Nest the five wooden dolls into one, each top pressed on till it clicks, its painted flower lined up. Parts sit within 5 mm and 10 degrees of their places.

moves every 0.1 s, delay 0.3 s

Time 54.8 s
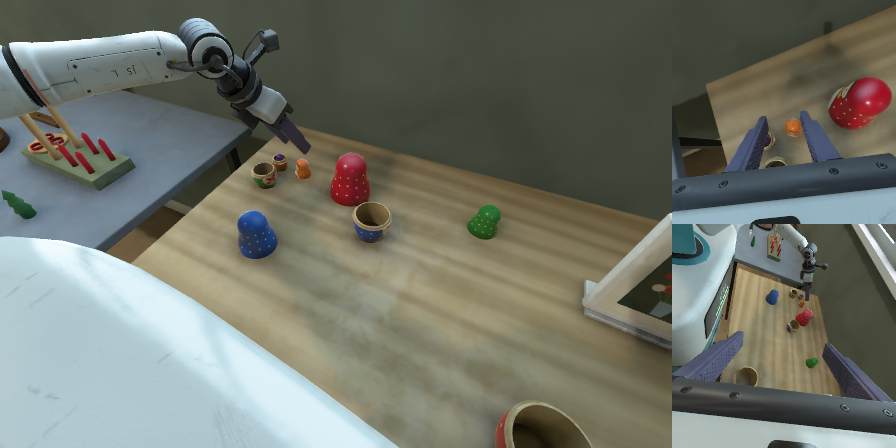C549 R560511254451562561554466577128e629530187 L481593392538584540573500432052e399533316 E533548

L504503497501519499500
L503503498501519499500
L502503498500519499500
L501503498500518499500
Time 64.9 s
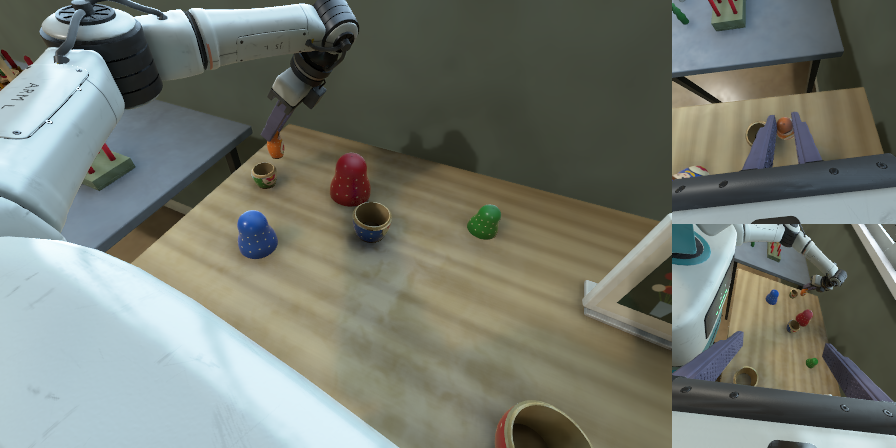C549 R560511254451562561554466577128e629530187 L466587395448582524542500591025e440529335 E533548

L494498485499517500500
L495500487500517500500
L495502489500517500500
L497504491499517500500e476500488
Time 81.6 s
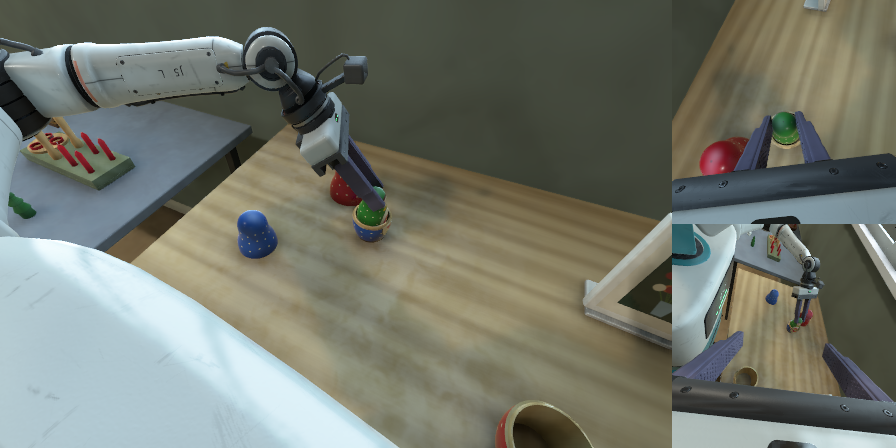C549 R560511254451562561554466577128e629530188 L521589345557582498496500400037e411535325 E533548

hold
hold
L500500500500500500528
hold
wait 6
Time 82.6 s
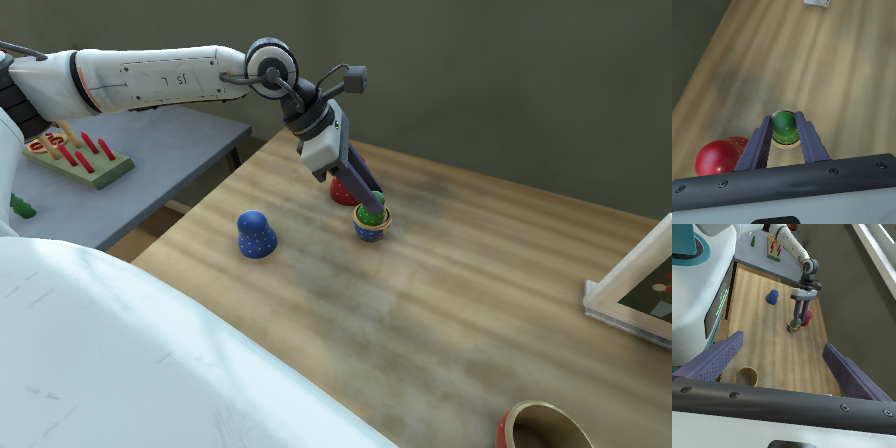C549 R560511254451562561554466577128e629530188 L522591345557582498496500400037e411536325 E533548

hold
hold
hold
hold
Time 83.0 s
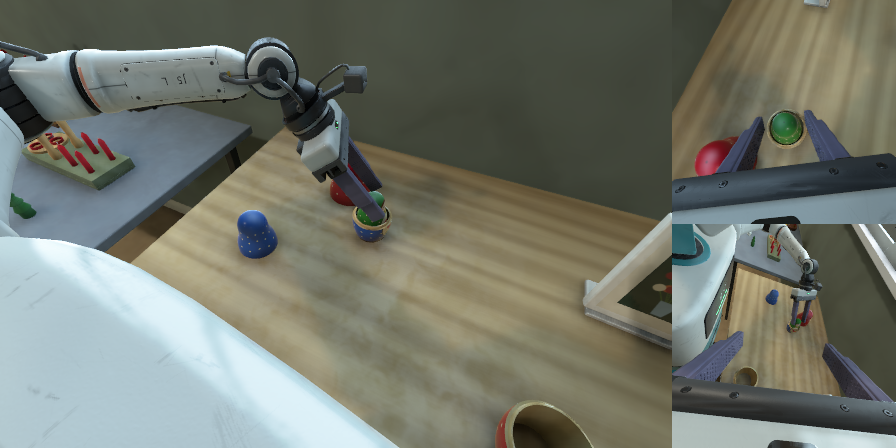C549 R560511254451562561554466577128e629530188 L522591345557582498496500400065e411536325 E533548

E492502
E468508
E439515
E420520
E421520
E443514
hold
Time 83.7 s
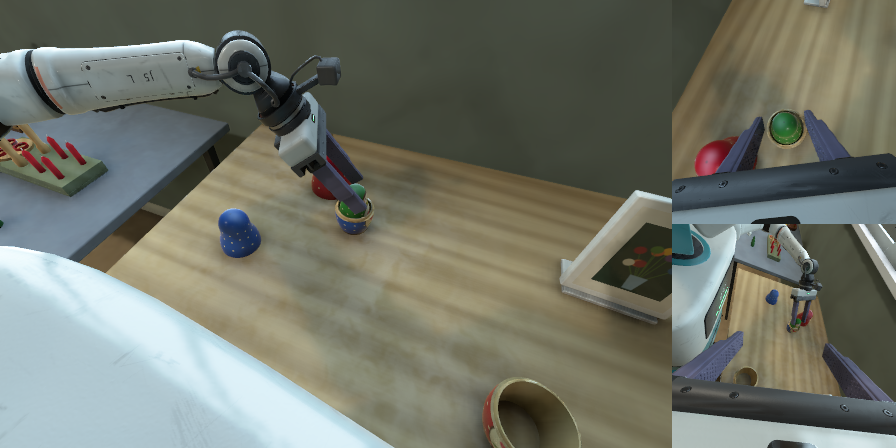C551 R556510263442562553541466585128e634529208 L503590346557582506512500401065e397535310 E524550

hold
hold
hold
hold
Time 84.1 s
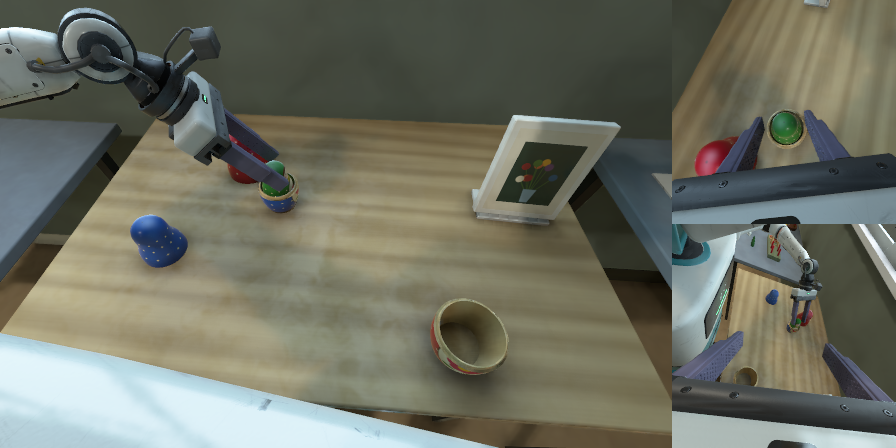C554 R547509275432562538521466592128e636528239 L477589344554582519534500406065e382534284 E511554

hold
R505503507499502500500 L500492500500499500513
R512507515498505500500 L499484500500498500500
R519511523498510500500 L497482498500494502500
R523513529497514500500 L494485496499490503500
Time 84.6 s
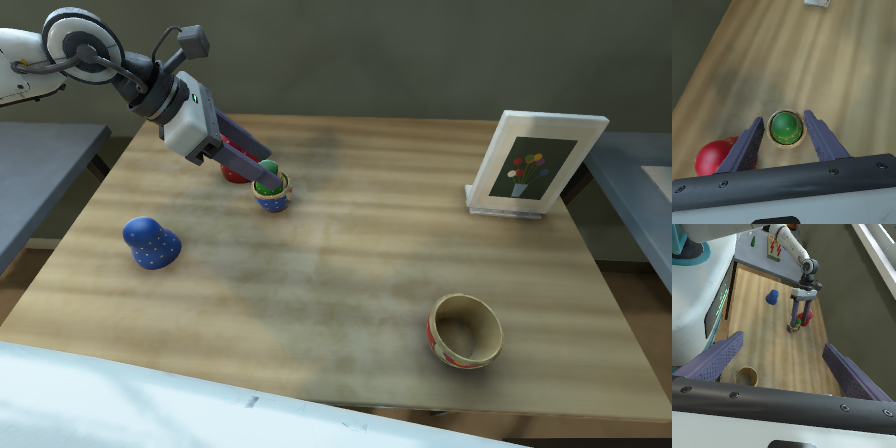C554 R546509276431562537520466592128e636528241 L475589344554582520535500406065e381534282 E510554

R525515532496517500500 L490488494498486504500
R526516534496518500500 L486491492497483505500e496490494
R526516534496518500500 L483493490496482505500
R527515534496518500500 L483495490496482505500
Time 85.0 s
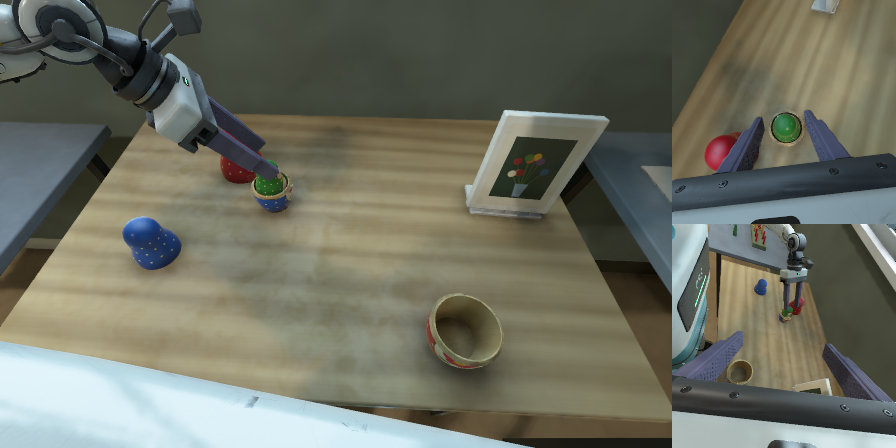C554 R553513285436563544532470590128e637531237 L474582343550583524544500410065e380531282 E510554

R527515534496518500500 L482497490496482504500
R527515534496518501500 L482498490496482504500
R526515534496518501500 L482499489496482504500
R526516534496519501500 L482499489495482504500
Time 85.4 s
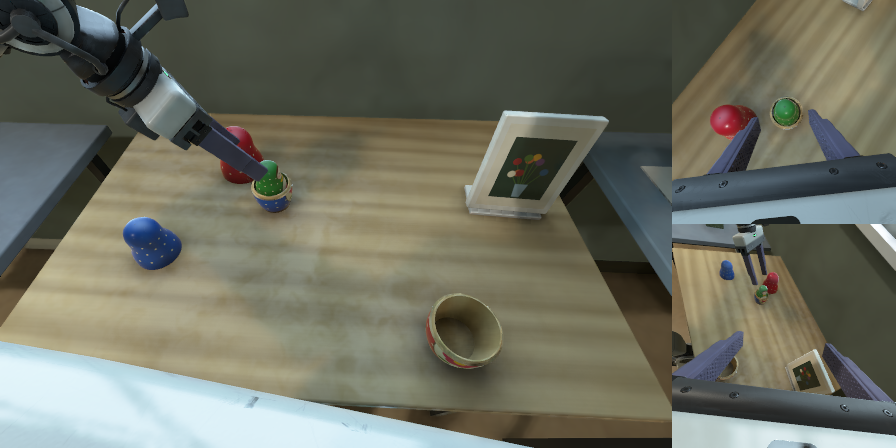C554 R565520300450566555555476580128e638532234 L467579339536588532566500425078e379528279 E510554

R526516534497519501500 L482499490495482503500
R526515534497518502500 L482500490495482503500
R527515534497518502500 L482501489494483503500
R527515534497518502500 L482501489494483502500
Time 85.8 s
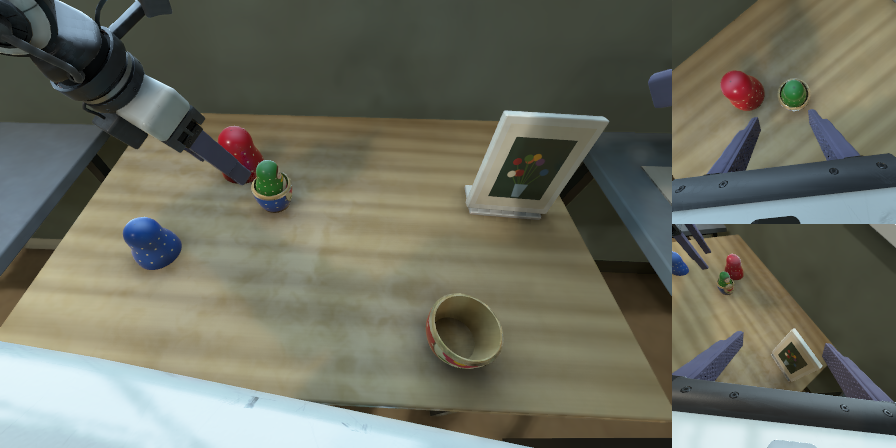C554 R576527315465570562576482563128e637533236 L459578334522591534584500446078e378527277 E510554

R526515534497518502500 L482501490494482502500
R526515534497519502500 L482501490494482501500
R526515534498519502500e494500516 L482501490494482501500
R526515534498518502500 L482501489494482501500e498497496
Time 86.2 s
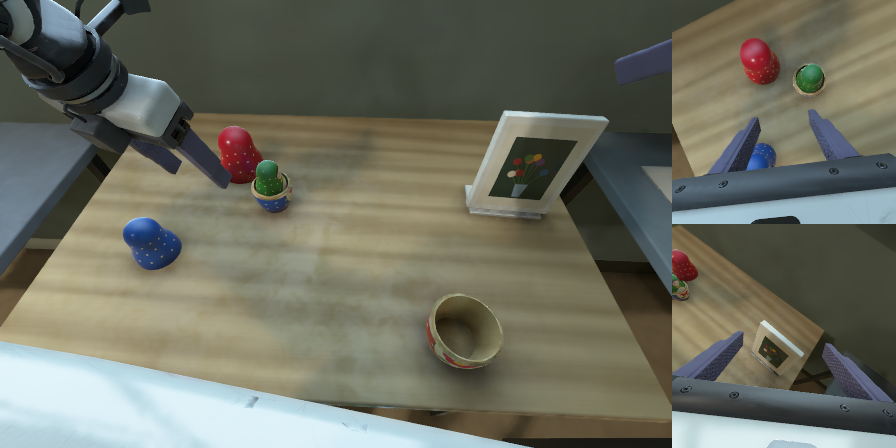C554 R588534330480572566590487541128e636535241 L451578329510595531595500470078e377526277 E510554

R526515534498518502500 L482502489494483501500e497498495
R526518533498519503500 L482502490494483500500e496499493
R525520533499519503500 L482503489494482499500
R524522531499518503500 L483503489495482499500
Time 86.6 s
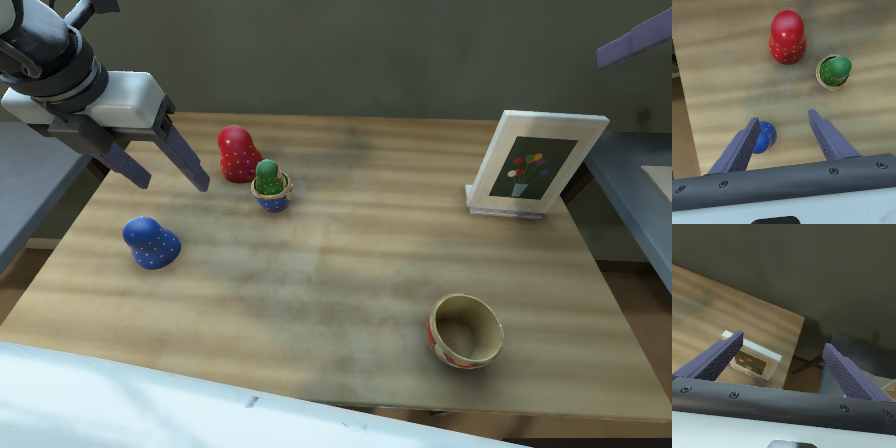C554 R600541345496575566599492515128e633535249 L443579325501597524600500497078e377526275 E510554

R521525528499518503500 L483504490495482499500
R517526523499517503500 L483505490494482499500
R511523515499513502500 L485506491494482498500
R506518508500508501500 L488506493495483498500
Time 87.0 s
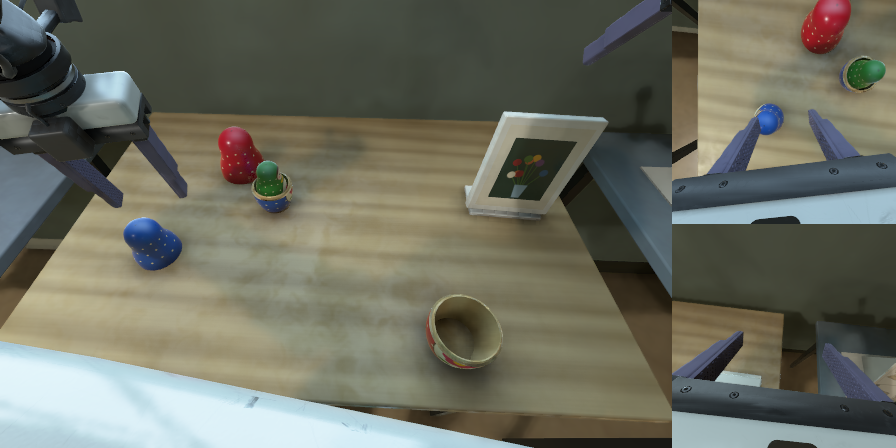C554 R611550360511577562599497487128e628537258 L435580320497599515597499524078e374527271 E510554

R502510503500504500500 L490506494495483498500
L493507496495483497500
L496507498497487497500
L498506499498492499500
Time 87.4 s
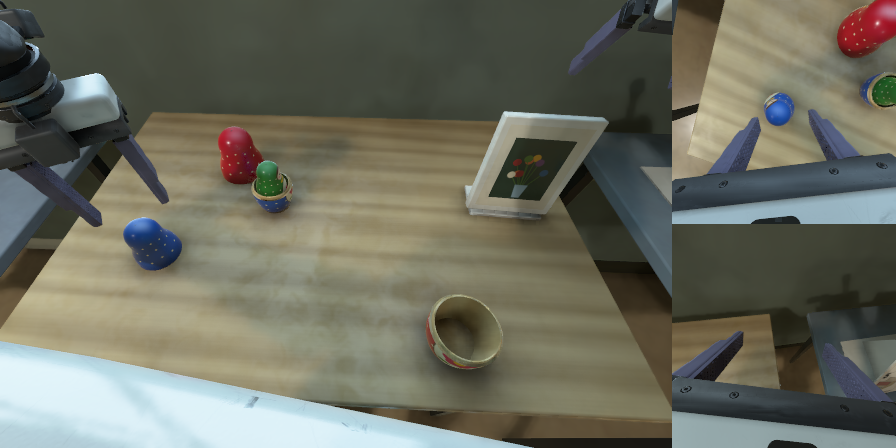C554 R616560367520579558595500468128e624539263 L429583316497600506587500550078e372529267 E510554

hold
L500501500
hold
hold
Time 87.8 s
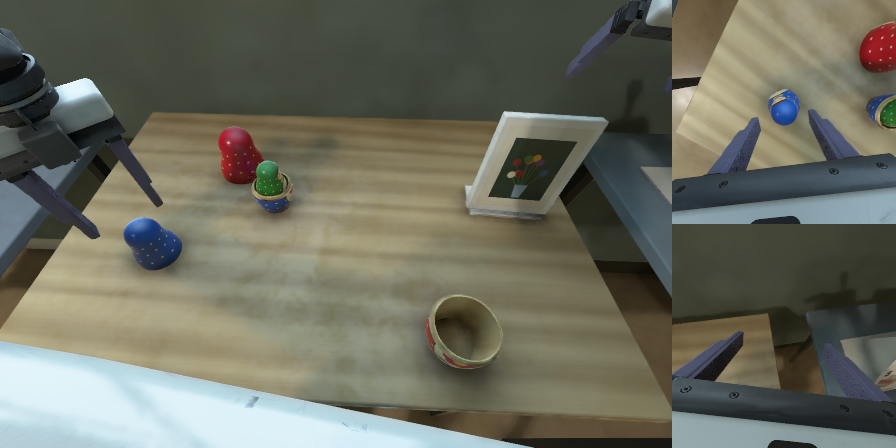C554 R616561367521579557594499467128e624539264 L427586315500600500575500566078e372530265 E510554

L500507500
L501515500
L501522500500500499500
L500524500
L499521500
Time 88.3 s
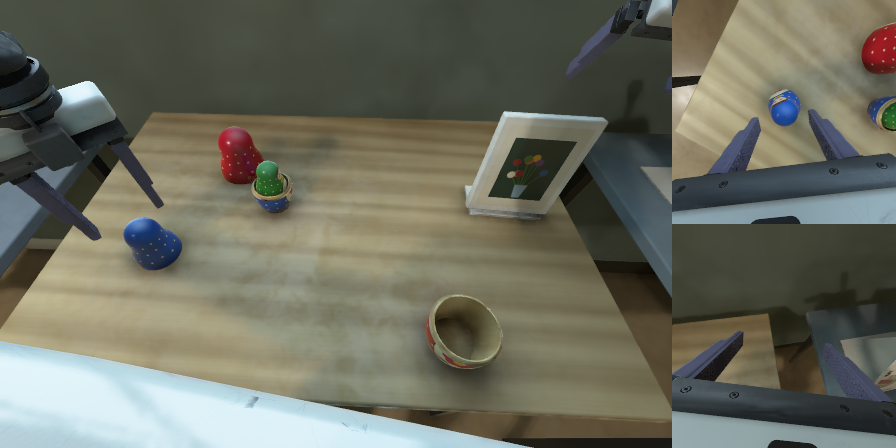C554 R616561367521579557594499467128e623539264 L427587315500600500575500566078e371530265 E510554

L500516500
L500509500
hold
hold
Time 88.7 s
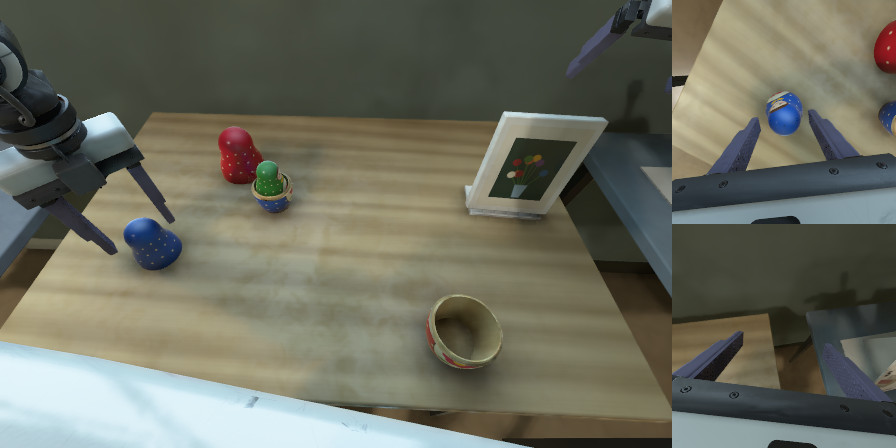C554 R616561367521579557594499467128e624539264 L427597315500600500575500566078e371532264 E510554

hold
L500500500500500500460
hold
hold
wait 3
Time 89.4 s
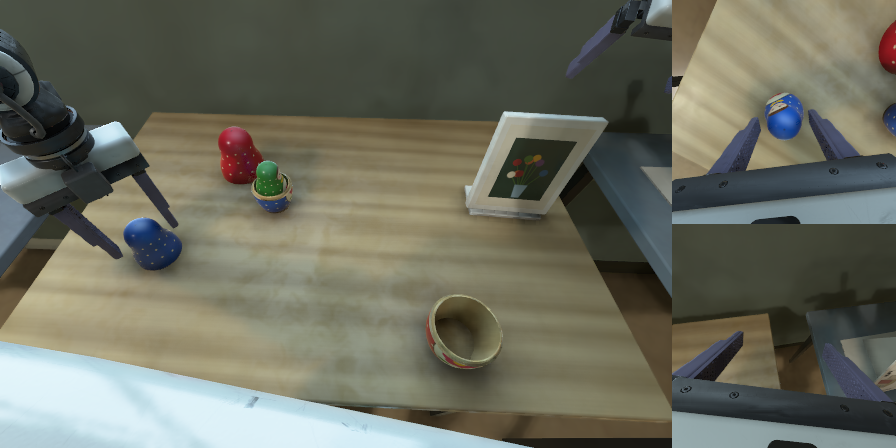C554 R616561367521579557594499467128e624539264 L427599315500600500575500566078e371532264 E510554

hold
hold
hold
hold
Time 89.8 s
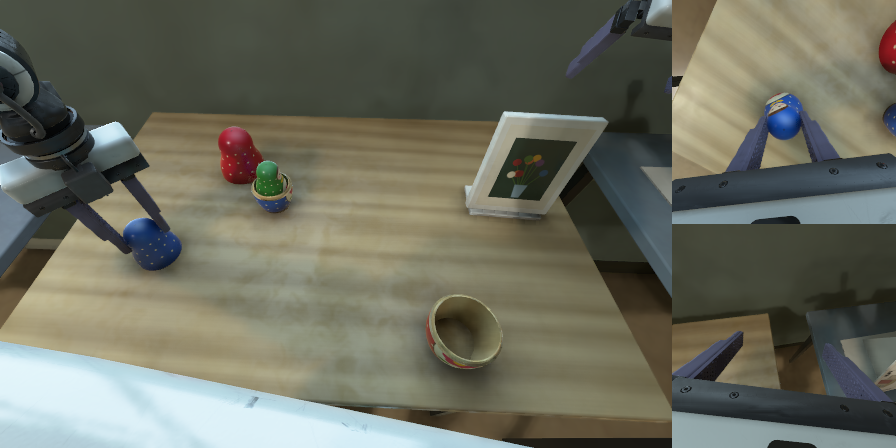C554 R616561367521579557594499467128e624539264 L427599315500600500575500566050e371532264 E510554

L500494500500501500500
L500489500500504500500
L502487501500509500500
L503487502500514500500
L504487503500517500500
L505486503500519500500
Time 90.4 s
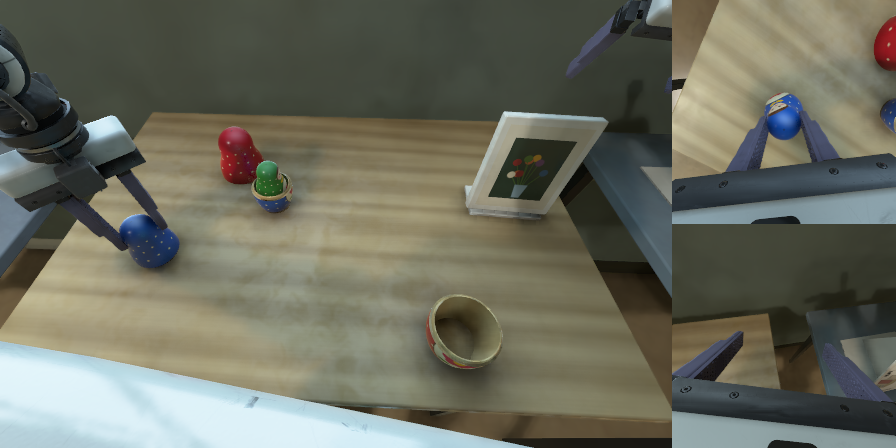C554 R616561367521579557594499467128e624539264 L427596315500600500578500563050e371532264 E510554

L507485504500519500500
L509485505500519500500
L511486507500519500500e507492513
L512488507500519500500e508491514
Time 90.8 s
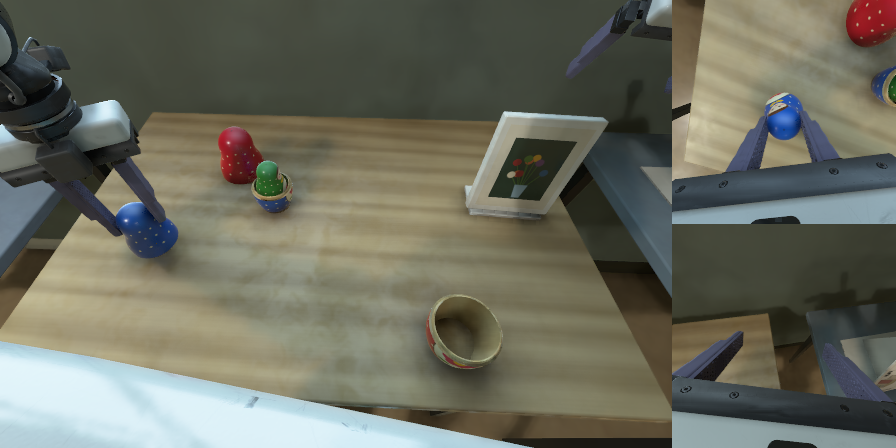C554 R616561367521579557594499467128e624539264 L429590316500600500592500540050e372531267 E510554

L513488507500519500500e508492514
L513489508500519500500
L514490509501519500500
L514491509501519500500
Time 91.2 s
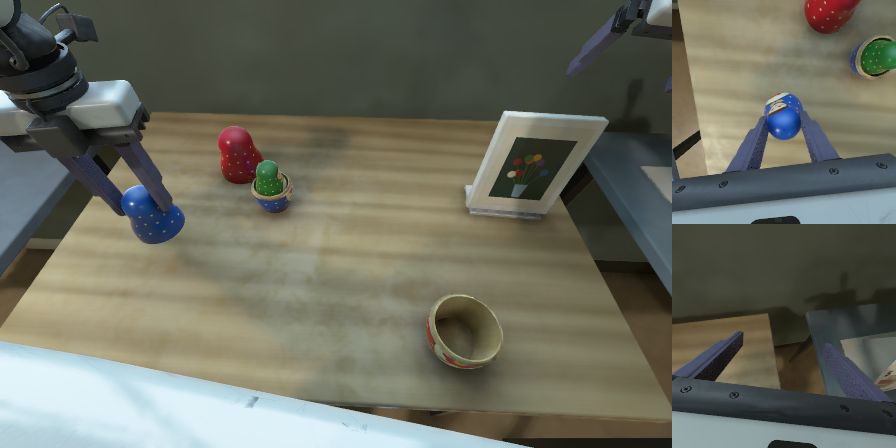C554 R616561367521579557594499467128e623539264 L434584319500600500599500512050e375528272 E510554

L514492508500519500500
L515492508500519500500
L515492509500519500500
L515493509500519500500
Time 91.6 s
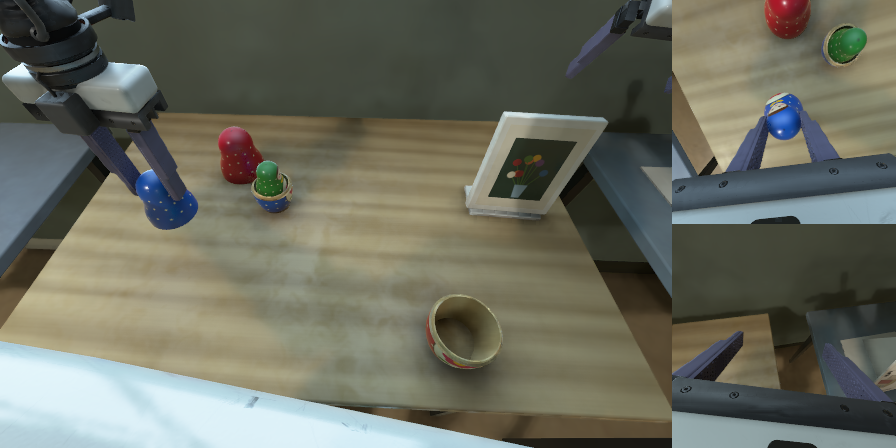C554 R616561367521579557594499467128e623539264 L440580323500600500598500482050e379525279 E510554

L515494509500519499500
L515494509500519499500
L515494509500519500500e513493512
L515494509501519500500
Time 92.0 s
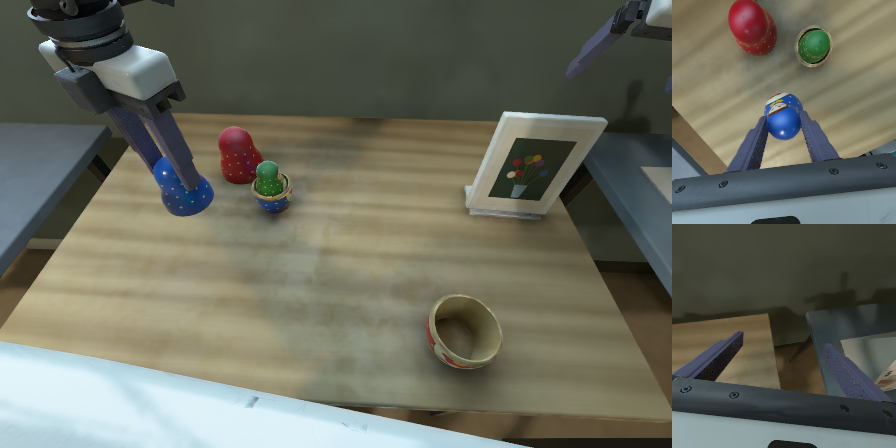C554 R616561367521579557594499467128e623539264 L446576327500600500589500454050e384523285 E510554

L516494509501519500500
L516494509500519500500
L516495509500519500500
L516495509500519500500
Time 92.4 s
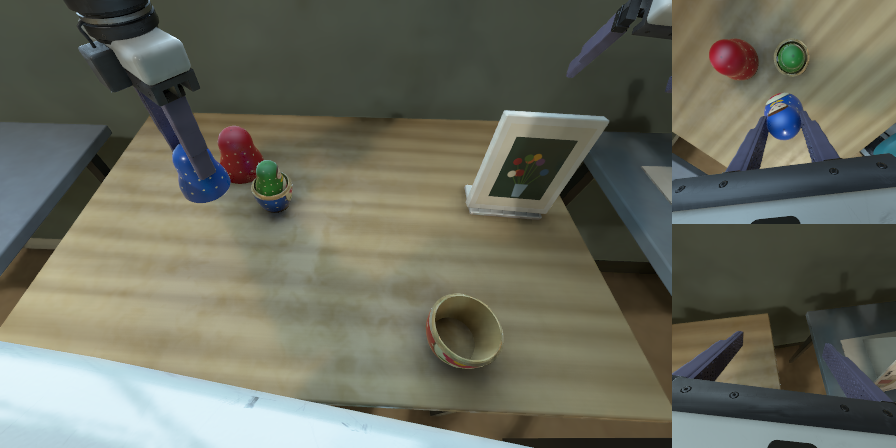C554 R616560367521579557594499467128e623539264 L453573331500600500572500430050e389521291 E510554

L515495510500519500500
L515495510501519500500
L516496509501519500500
L516497509500519500500
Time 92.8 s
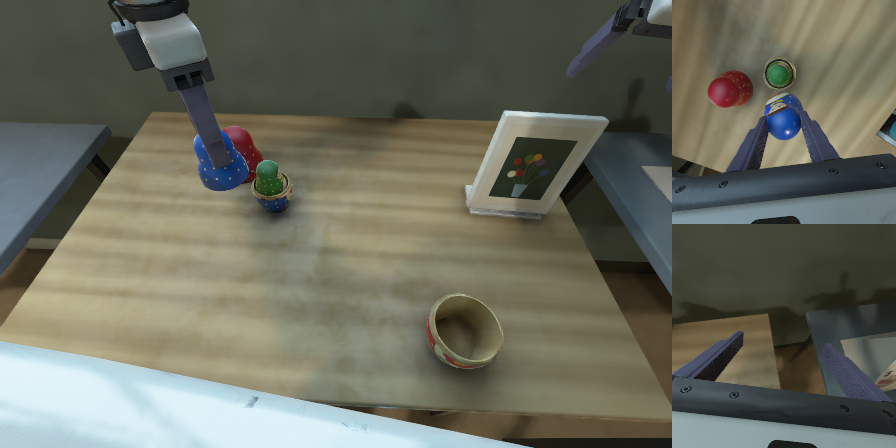C554 R616560367521579557594499467128e623539264 L460571335500600500549500413050e396519296 E510554

L515498509500519500500
L514499509500519500500
L513500508500519499500
L511501506500519499500
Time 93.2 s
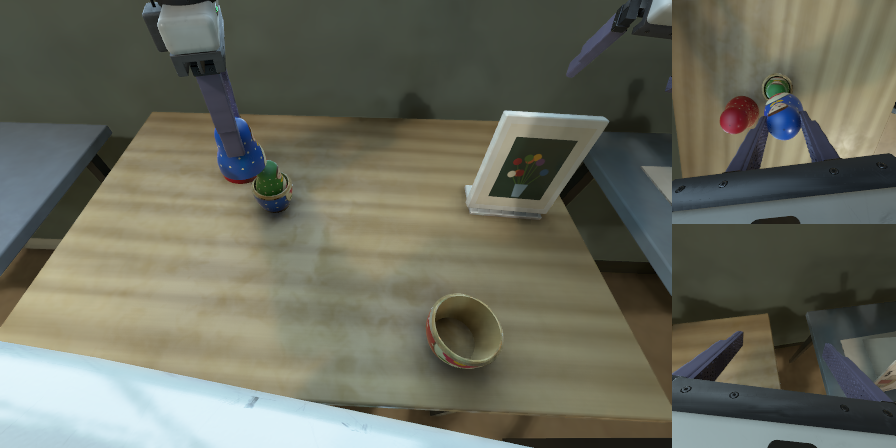C554 R616560367521579557594499467128e623539264 L467569339500600500521500402050e403519301 E510554

L508503505501518500500e508498504
L506504504501517500500
L504505502500514500500
L502505501500509500500
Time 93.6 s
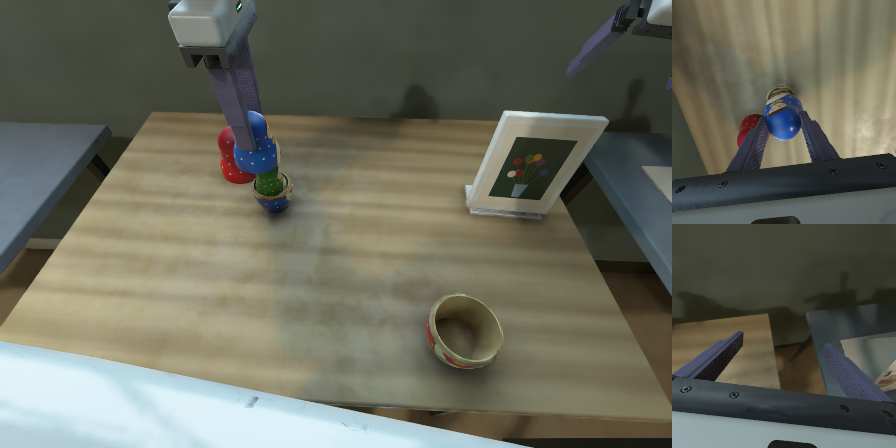C554 R616560367521579557594499467128e623539264 L472570342500600500492500400050e409519304 E510554

hold
L500500500500501500500
hold
L500500500
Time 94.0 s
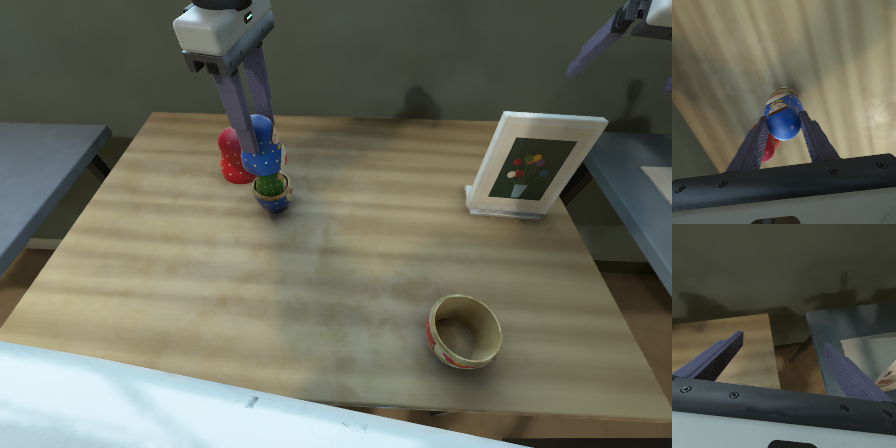C554 R616561367521579557594499467128e623539264 L474572343500600500474500403050e410519305 E510554

L500502500
L500508500
L500516500
L500523500
L500526500
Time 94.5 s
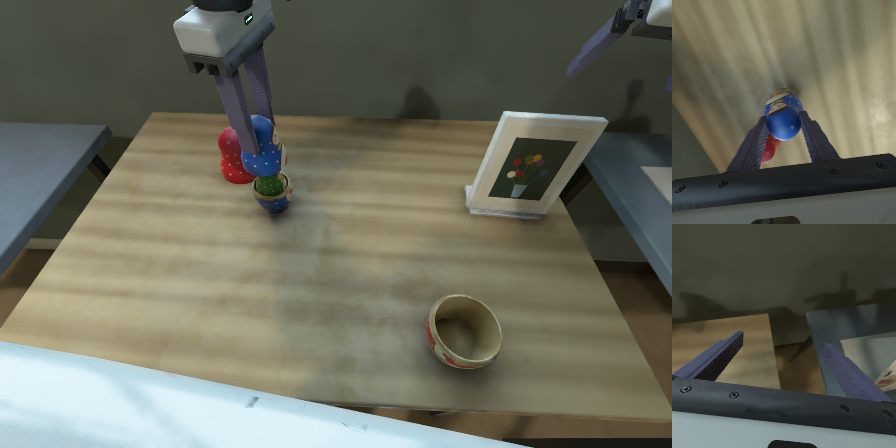C554 R616561367521579557594499467128e623539264 L474573343500600500474500403050e410520305 E510554

L500522500
L500517499
L500511500
L500507500
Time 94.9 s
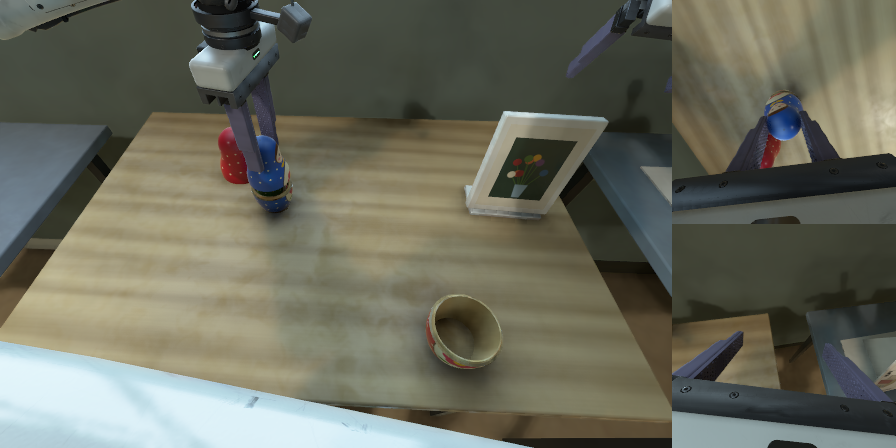C554 R616561367521579557594499467128e623539264 L474583343500600500474500403050e409524305 E510554

L500506500
L500507500
L500510500
L500512500
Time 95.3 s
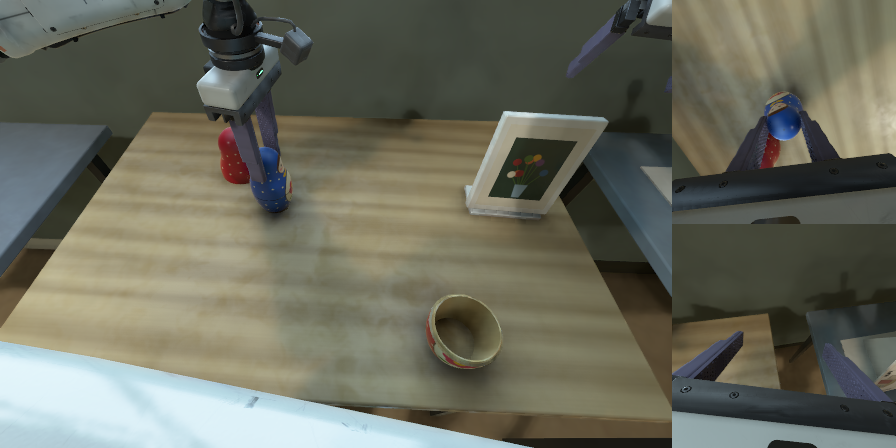C554 R616561367521579557594499467128e623539264 L474587343500600500474500403050e409526305 E510554

L500513500
L500514500
hold
hold
L500511500
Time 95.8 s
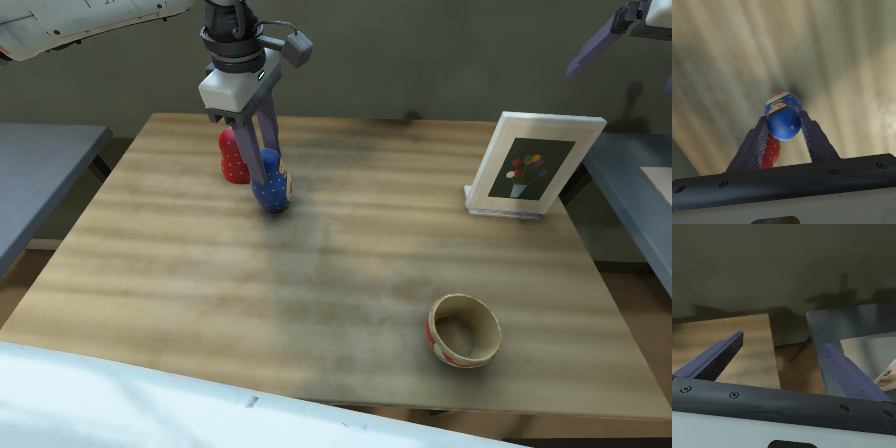C554 R616561367521579558594499467128e623540264 L474587344500600501474501403050e409527306 E510554

L500507500
L500503500
L500498500
L501492499500502500500
L503485497500504500500
L509482492500508500500
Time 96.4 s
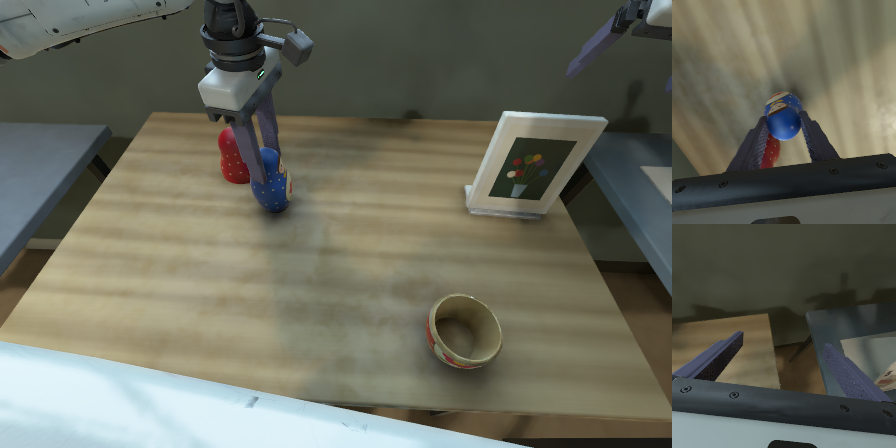C554 R616561367521579557594499467128e623539264 L474587343500600500474500403050e409526306 E510554

L515483487500513500500
L519485483500517500500
L521487481500518500500
L522490479500518500500e513491504
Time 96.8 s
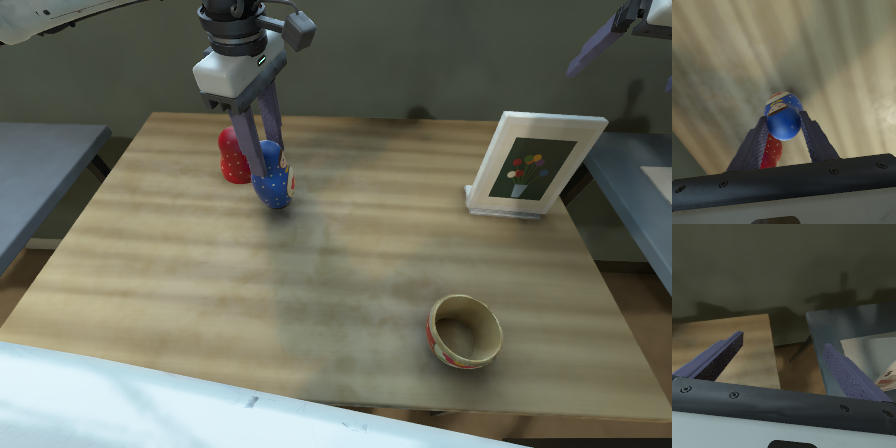C554 R616560367521579557594499467128e624539264 L476581341500600500465500406050e410524306 E510554

L523491479499518500500
L524492478499518500500
L524493478500518500500
L524494478500518500500
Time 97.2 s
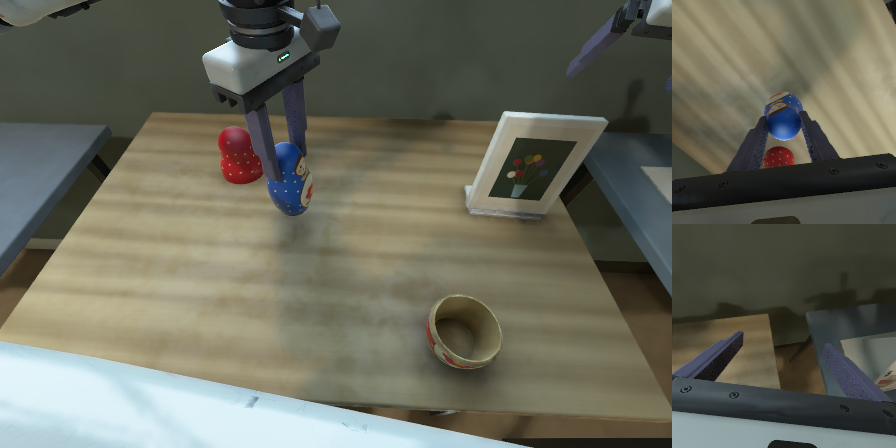C554 R616561367521579557594499467128e623539264 L486576332500600501441500419050e415521307 E510554

L523495479500518499500
L524495479500518499500
L524495478500518500500
L524495478499518500500
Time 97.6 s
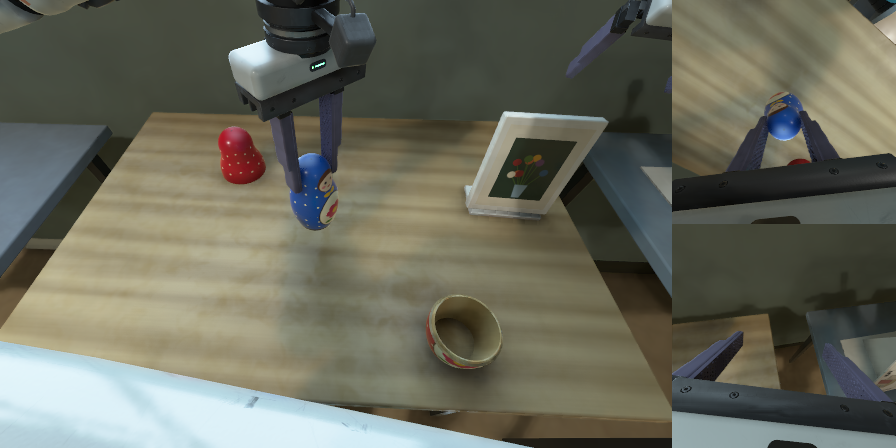C554 R616561367521579557594499467128e623539264 L496573322500600500421500438050e423519310 E510554

L524494478499518500500
L523494479500518500500
L523495479500518500500
L524495478500518499500
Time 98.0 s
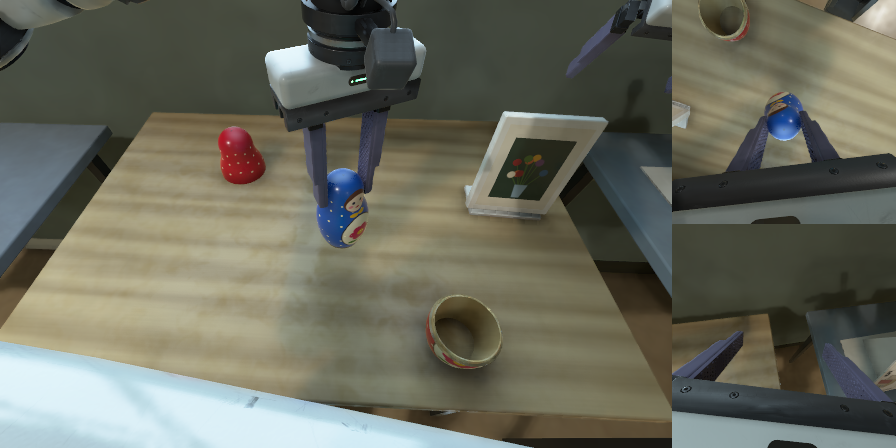C554 R616561367521579557594499467128e623539264 L507571313500600500407500463050e432518312 E510554

L524495478500518499500
L524495478500519500500
L524495479500518500500
L524495479500518500500
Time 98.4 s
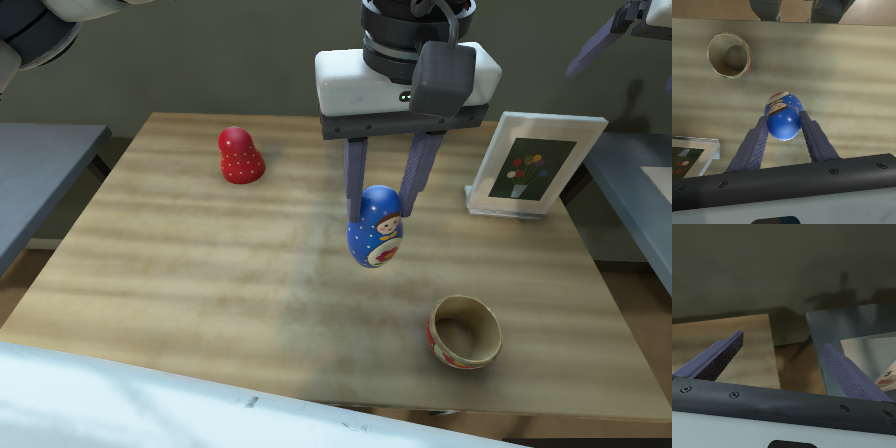C554 R616561367521579557594499467128e623539264 L517569303500600500401500489050e443516312 E510554

L523495478500518500500e526494494
L523496478500518499500e526494493
L524497478500518499500
L524499479500518500500e526495491
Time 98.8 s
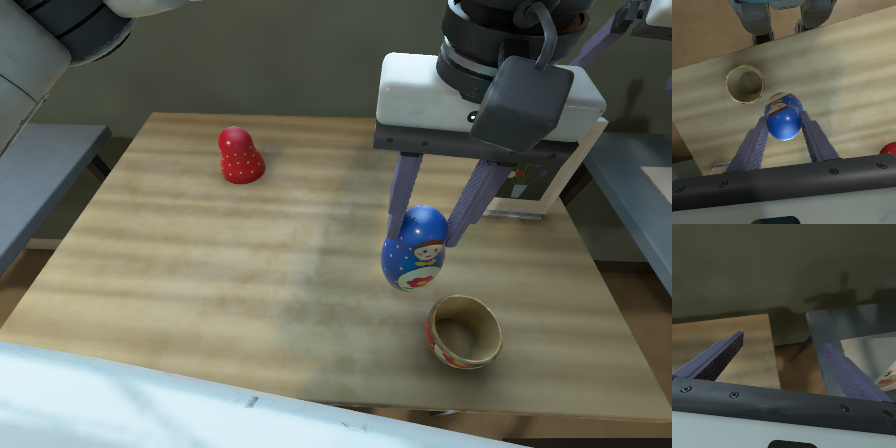C554 R616561367521579557594499467128e623539264 L528567294500600500402500518050e455515311 E510554

L523501479500518500500e523487488
L520503482500518500500e519492490
L516504485500517499500e517500493
L511506490499512499500
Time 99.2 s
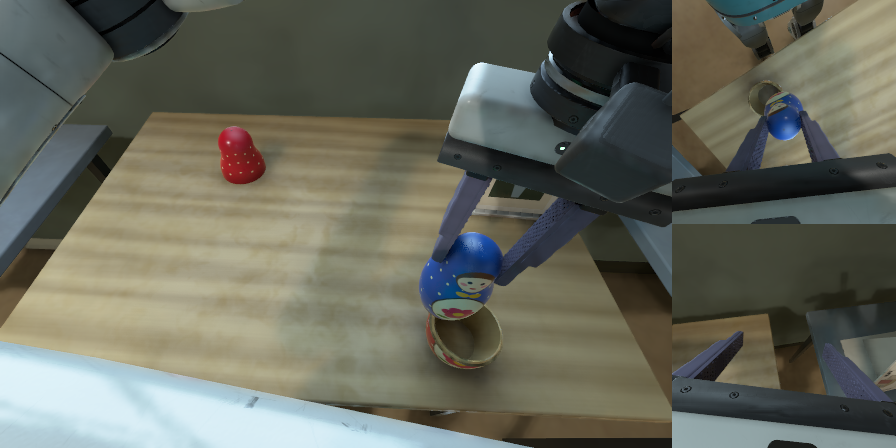C554 R616561367521579557594499467128e623539264 L538566285500600500410499544050e467512307 E510554

L506507495500508500500
L502505498500504500500
hold
hold
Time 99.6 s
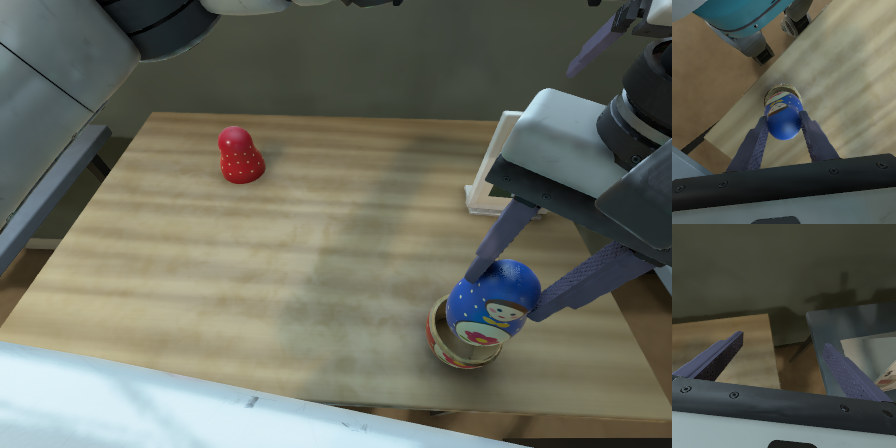C554 R616560367521579557594499467128e623539264 L545568279500600500422500563050e474511304 E510554

hold
L500507500
L500516500
L500523501
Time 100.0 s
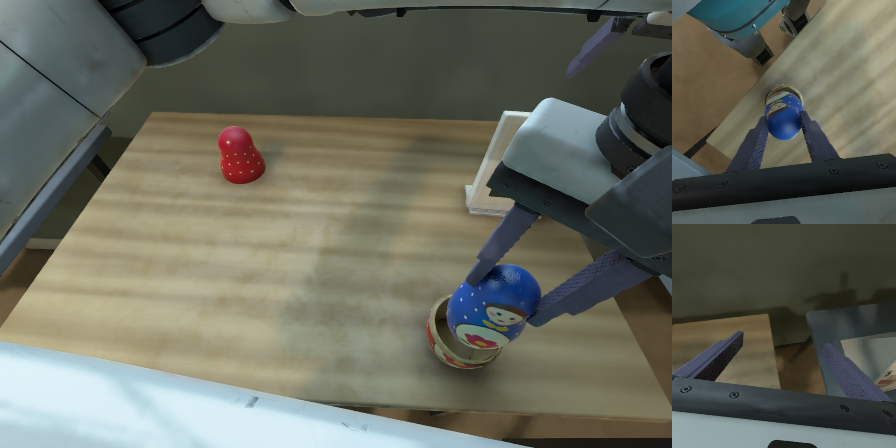C554 R616560367521579557594499467128e623539264 L545569279500600500424500564050e475512304 E510554

L500526501
L500525500
L500521500
L500515500
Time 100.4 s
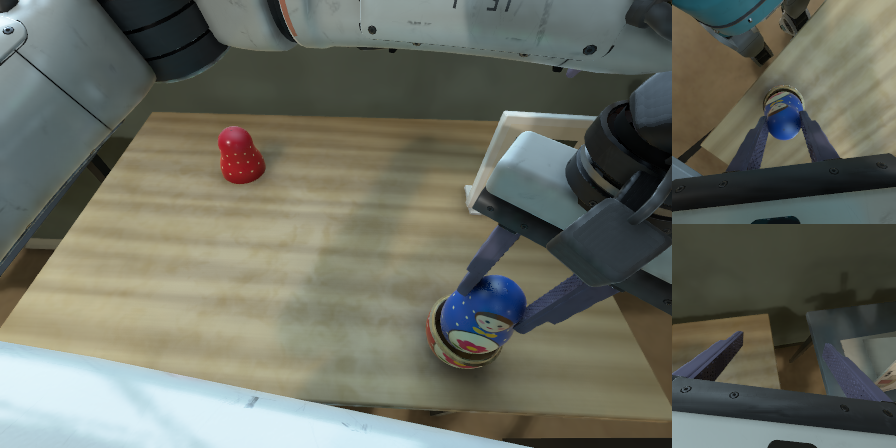C554 R616560367521579557594499467128e623539264 L545577279500600500423500564050e475515305 E510554

L500510500
L500505500
hold
hold
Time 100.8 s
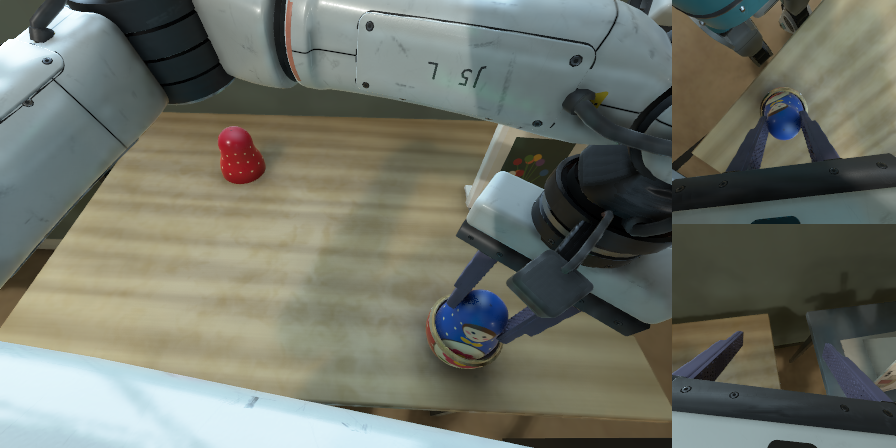C554 R616560367521579557594499467128e623539264 L545585279500600500423500564050e475519306 E510554

L500500500500500500528
hold
hold
hold
hold
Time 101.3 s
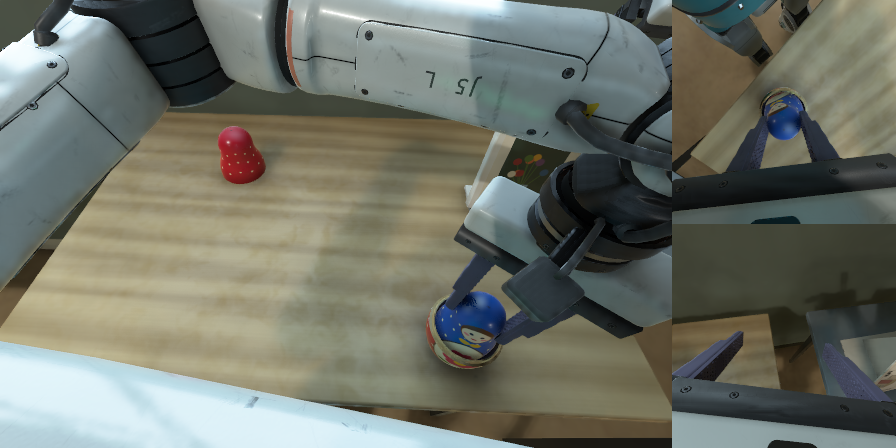C554 R616560367521579557594499467128e623539264 L545586279500600500423500564050e475520306 E510554

hold
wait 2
L500488500500500500513
L499476501
L491468509500496500500
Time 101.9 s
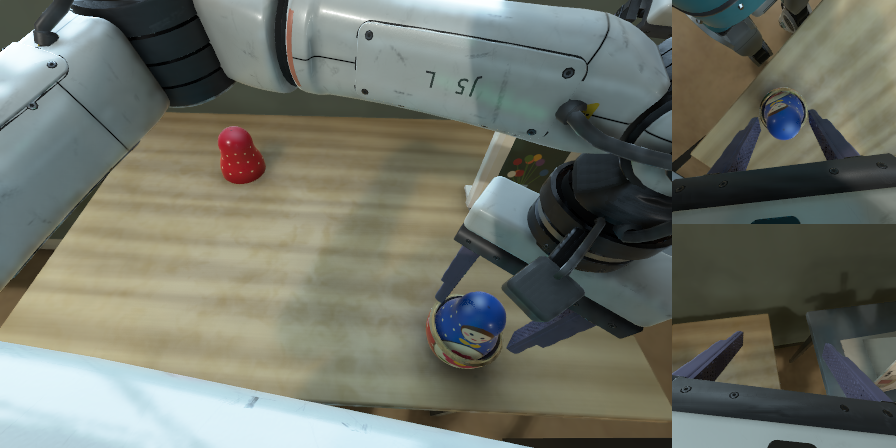C554 R616560367521579557594499467128e623539264 L545586279500600500423500564078e475520306 E510554

L480466519500491501500
L470473529500487500500
L464484535500484500500
L461492538500482500500
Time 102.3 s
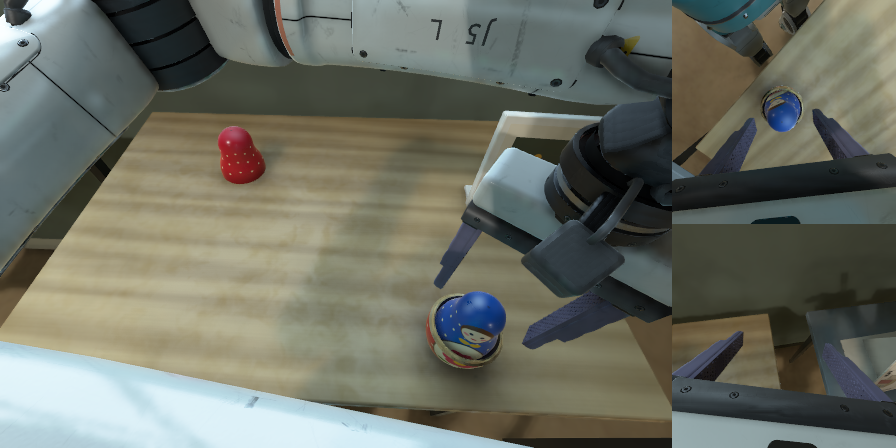C554 R616560367521579558594499467128e623539264 L543577280500600500422500563091e473516306 E510554

L461496538500482501500
L461499537500483501500
L461500538500483501500
L460500538500482501500
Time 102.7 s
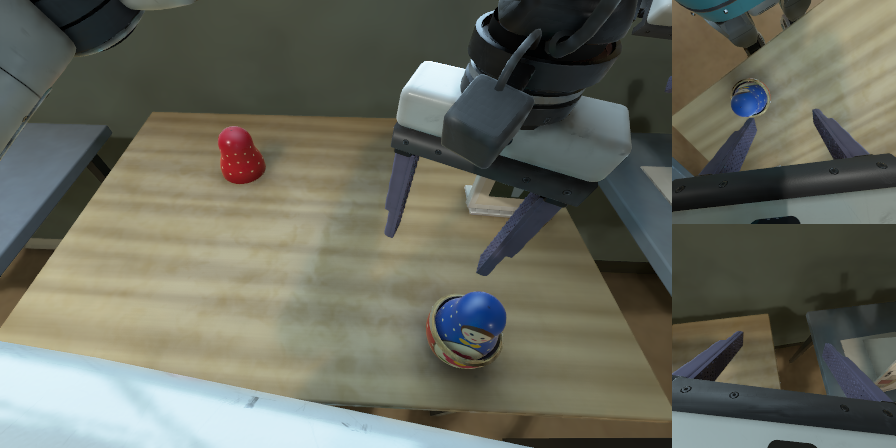C554 R616560367521579558594499467128e624539264 L529569295501600501410501543091e456513310 E510554

L461500538500482500500e462501497
L461500538500483500500e464500495
L461500538500483501500
L461500539501483501500
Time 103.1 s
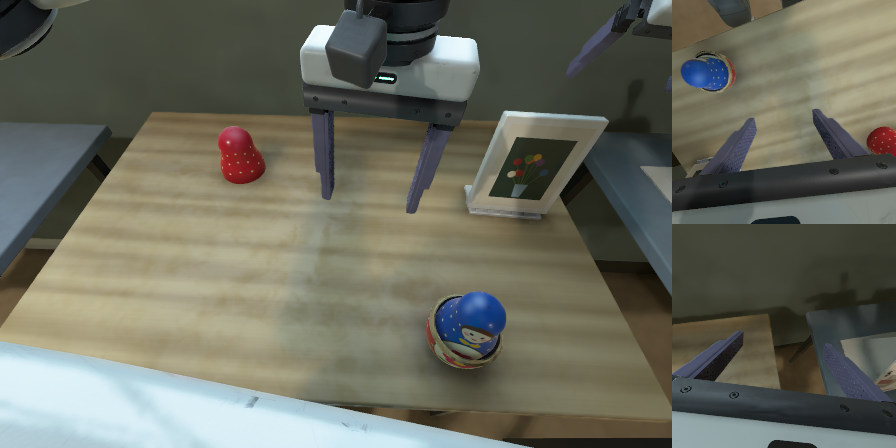C554 R616560367521579558594499467128e624539264 L511568311500600500401500517091e437515311 E510554

L461500538501482500500
L461500538500482500500
L461500538500483501500
L461500538501483501500
